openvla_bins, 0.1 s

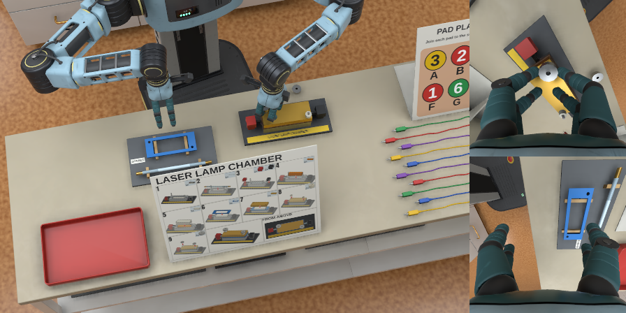R -198 -151 1898, 2 39 92, 16 91 -39, 112, tips 19 -66 131, 19 66 131, -19 66 131, -19 -66 131. L 101 -134 1933, 1 39 92, 41 -84 35, 24, tips 18 20 131, 19 -20 131, -19 -17 130, -19 16 130. Base. Camera 2625, -1 -39 -92

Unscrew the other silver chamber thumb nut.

128 128 128 128 128 128 255 128 128 128 128 128 128 128 128 128 128 128 128 128 125 129 127 111 88 15 128 125 126 128 133 125 128 132 126 128 124 126 128 128 128
